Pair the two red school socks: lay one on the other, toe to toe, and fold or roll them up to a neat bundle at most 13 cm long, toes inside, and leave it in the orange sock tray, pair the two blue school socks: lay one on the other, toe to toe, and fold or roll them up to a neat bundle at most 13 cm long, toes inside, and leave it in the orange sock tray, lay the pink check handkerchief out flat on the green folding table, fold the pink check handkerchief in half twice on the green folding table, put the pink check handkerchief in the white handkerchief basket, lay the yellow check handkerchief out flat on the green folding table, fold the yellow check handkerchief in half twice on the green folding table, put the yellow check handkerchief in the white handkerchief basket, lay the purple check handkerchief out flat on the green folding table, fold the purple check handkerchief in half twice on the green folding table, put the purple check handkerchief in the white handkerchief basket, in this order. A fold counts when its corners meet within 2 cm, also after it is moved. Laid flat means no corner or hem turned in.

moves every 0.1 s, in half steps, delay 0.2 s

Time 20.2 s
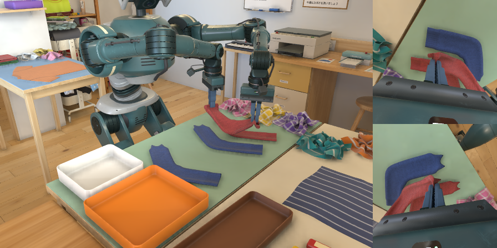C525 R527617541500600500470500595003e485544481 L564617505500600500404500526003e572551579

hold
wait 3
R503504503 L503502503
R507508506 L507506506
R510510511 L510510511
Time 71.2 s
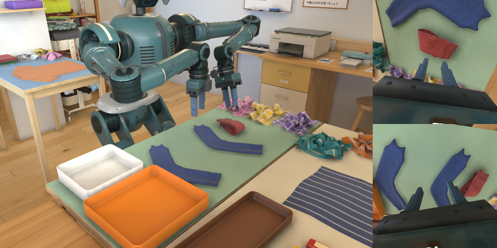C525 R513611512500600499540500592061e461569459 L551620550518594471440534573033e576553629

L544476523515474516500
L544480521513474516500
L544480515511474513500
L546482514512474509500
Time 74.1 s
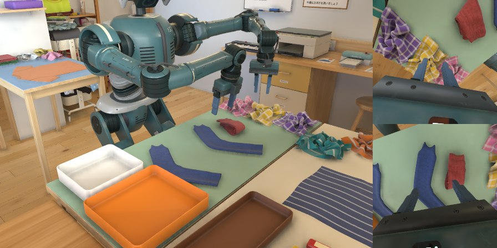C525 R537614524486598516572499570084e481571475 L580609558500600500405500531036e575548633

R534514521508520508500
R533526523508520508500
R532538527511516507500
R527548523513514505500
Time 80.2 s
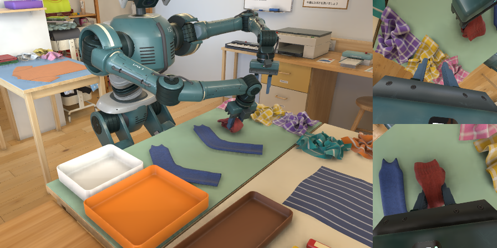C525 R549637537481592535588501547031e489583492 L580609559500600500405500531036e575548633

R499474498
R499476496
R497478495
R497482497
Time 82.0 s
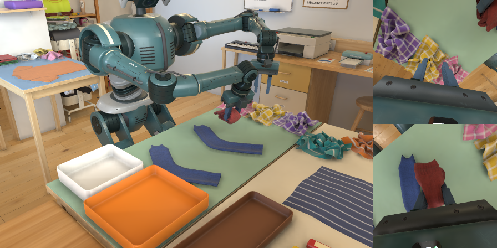C525 R544624528484593532589500546031e484577481 L580609559500600500405500531036e575548633

R472474449491502496500
R468476447491502494500
R467478442491502494500
R466482440489502495500
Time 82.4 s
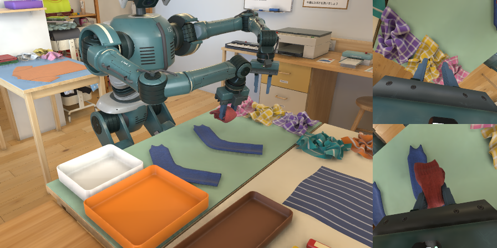C525 R538618518488596526590499544031e477574472 L580609559500600500405500531036e575548633

R464486439489502495500
R462490439489502495500
R460492436487502495500
R460492436484504496500
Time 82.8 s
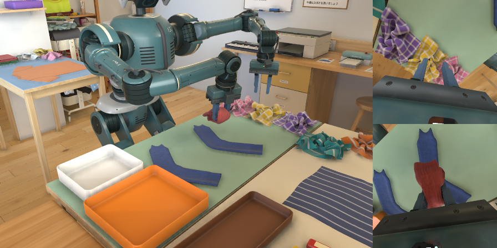C525 R531614505493598519590498543031e467571463 L580609559500600500405500531036e575548633

R462492439486504497500
R460494436486504497500
R460496436486502497500
R458494436486502497500
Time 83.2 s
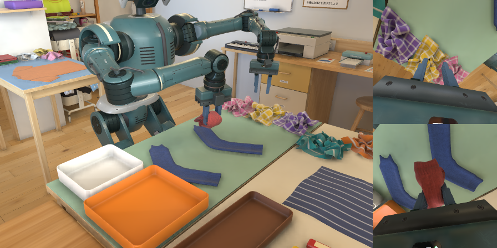C525 R522612492497600509591499541031e456569456 L580609559500600500405500531036e575548633

R458494436485504494500
R460496436485504494500
R460496436486502497500
R458496436486502497500
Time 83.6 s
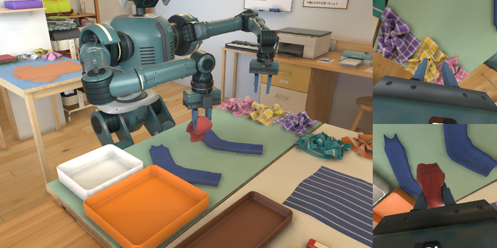C525 R513611478501600498592499539031e443567451 L580609559500600500405500531036e575548633

R458496438486504497500
R457496435484504496500
R458498436485502494500
R458498436487504495500
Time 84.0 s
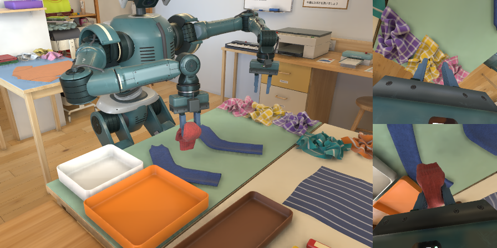C525 R504610464505599488593500536031e430565449 L580609559500600500405500531036e575548633

R458498436486504497500
R458498438484504496500
R458500438485502494500
R457500435487502495500
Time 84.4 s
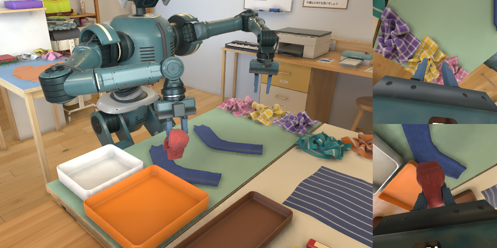C525 R497610451508597479594500534031e417564449 L580609559500600500405500531036e575548633

R458500436486502497500
R456502431486502497500
R449506425488502497500
R445508422489500495500
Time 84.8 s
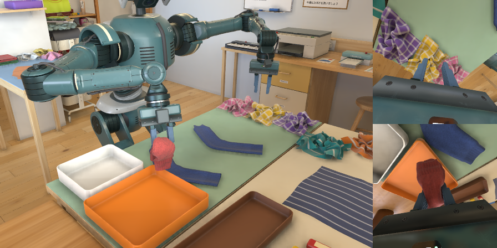C525 R486610436511594467595500533031e405564451 L580609559500600500405500531036e575548633

R445510422489500495500
R450512430488500497500
R458514438490500498503
R467518452490500498500
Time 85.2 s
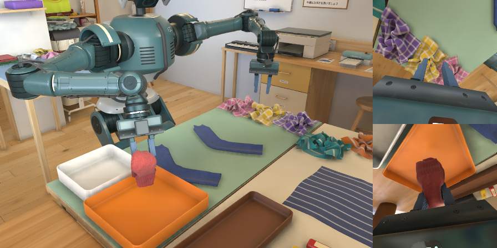C525 R475612419514590459595500532031e393563454 L580609559500600500405500531036e575548633

R479518468490500498500
R486520482492500498497
R494522492495500497500
R499526498497500497500
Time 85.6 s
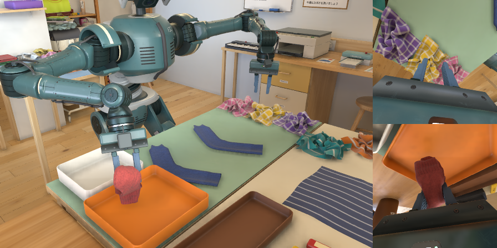C525 R468615408515587453595501532034e388563457 L580609559500600500405500531036e575548633

R500532500
R500534500498500500500
R500532500
R500524500498500500500
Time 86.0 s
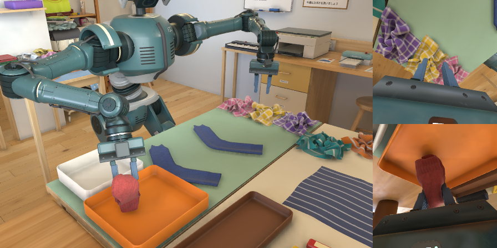C525 R467621407517585451595500532032e387564457 L580609559500600500405500531036e575548633

hold
hold
hold
R500500500
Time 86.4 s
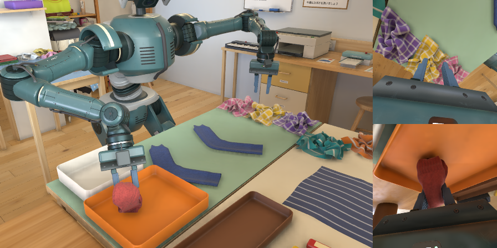C525 R467626407517585450595500532032e387565457 L580609558500600500405500531036e575548633

R500502502
R499508506
R496514509502500500500
R495516513506500501500
R497516514507500504500
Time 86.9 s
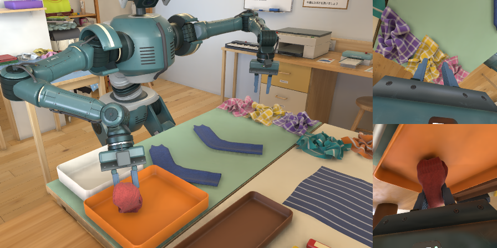C525 R467627408517585450595500532032e387566457 L580609559500600500405500531036e575548633

R497514512509500504500
R496512509515500506500
R496510509519500505500
R498510508519500505500
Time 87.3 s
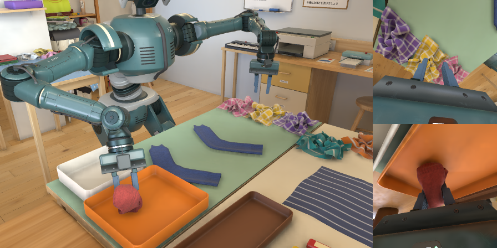C525 R466630410515587454595500532032e387566457 L580609559500600500405500531036e575548633

R498508508519500507500
R499506506519500507500
R499506504519500507500
R499506504519500507500
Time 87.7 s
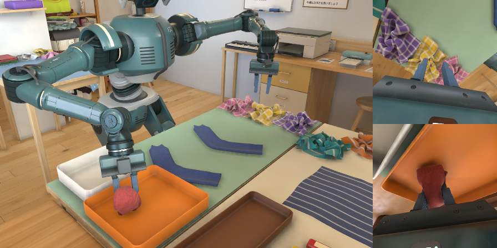C525 R465632412510594469595500532031e390567456 L580609559500600500405500531036e575548633

R499506504519500507500
R499508504519502507500
R499508504519500507500e525498490
R500506502521500507500
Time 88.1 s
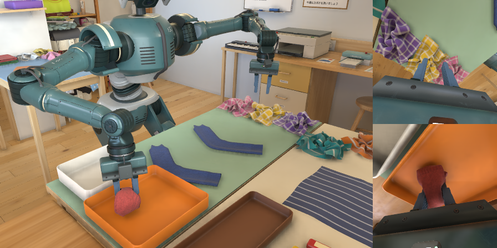C525 R465633413506598481595500532031e394567454 L580609559500600500405500531036e575548633

R500504502519500507500
R500506502519500507500
R500506502519500507500
R500506502519500507500
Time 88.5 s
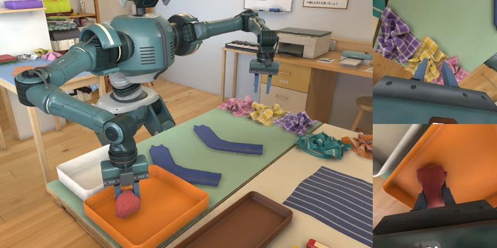C525 R465635414500600498595501532031e400568452 L580609558500600500405500531036e575548633

R498506501519500507500
R500506500519500505500
R500506500519500507500
R500506500517500506500
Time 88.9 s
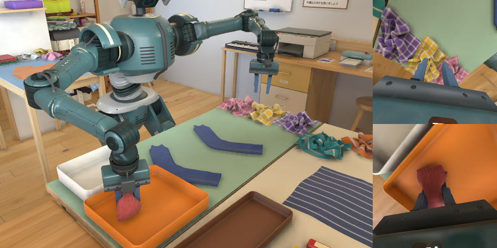C525 R465636414495599513595501533031e406569451 L580609559500600500405500531036e575548633

R500506500513500505500
R498504500511500505500
R500504502509500504500
R500504502508500502500
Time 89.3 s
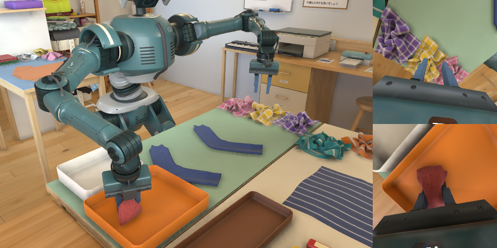C525 R465637414491597524595501533031e413571450 L580609559500600500405500531036e575548633

hold
hold
hold
R500502500500500500512
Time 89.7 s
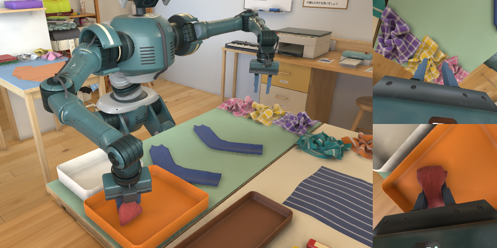C525 R465638414490595529595500533031e417572450 L580609559500600500405500531036e575548633

hold
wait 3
R500500500
R500500500500500500511
hold
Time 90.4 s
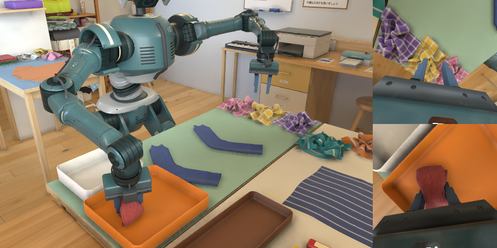C525 R465638414490595529595500533043e417572450 L580609559500600500405500531036e575548633

R500500498
hold
R500498500500500500511
hold
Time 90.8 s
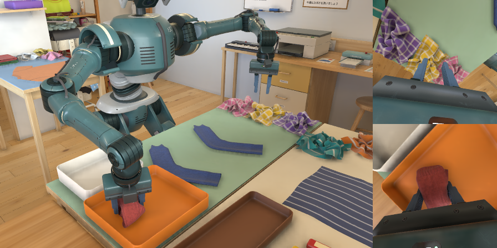C525 R465638414490595529595500533054e417572450 L580609559500600500405500531036e575548633

hold
hold
R500500500500500500511
hold
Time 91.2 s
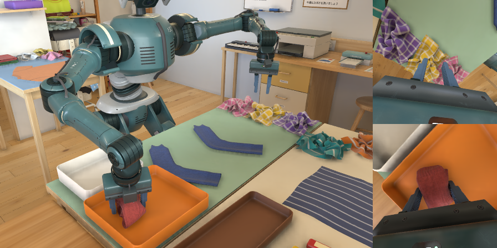C525 R465638414490595529595500533065e417572450 L580609559500600500405500531036e575548633

hold
hold
R499492498
R500480494498500500500
R501468490496502499500
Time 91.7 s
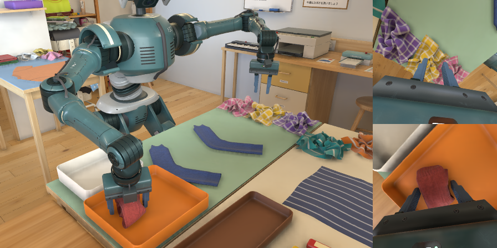C525 R465638414490595529595500533076e417572450 L580609559500600500405500531036e575548633

R501460488496500499500
R503454486494500499500
R507450489492500498500
R512450493491496496496
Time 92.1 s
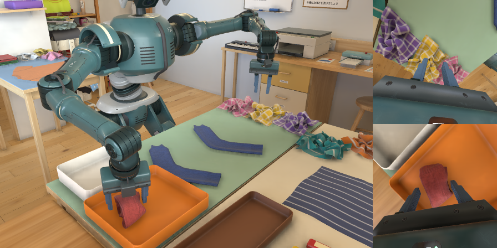C525 R465631412491596527595500532076e416569449 L580609559500600500405500531036e575548633

R518458501489488495500
R528462511487482495493
R541464525487480493500
R553468536487480493495
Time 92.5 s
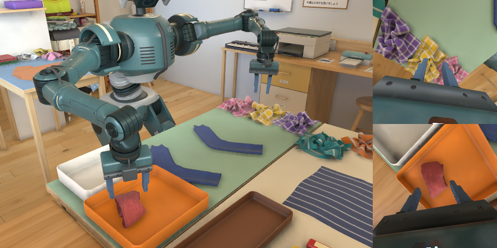C525 R467621411492598520593500536072e414565449 L580609559500600500405500531036e575548633

R559472546485480492500
R562478549485478492496
R560484548485478492500
R561490546489480493496
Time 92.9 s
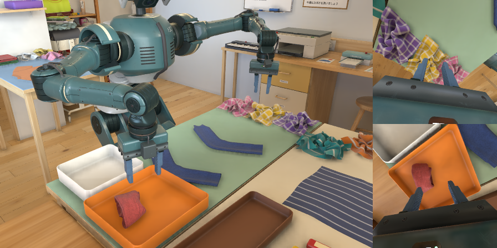C525 R478614418496600508587500550064e413563449 L580609559500600500405500531036e575548633

R556496541495482497500
R554500538500480498496
R553502536500480498500e542498498
R553500536500482500496e541494500
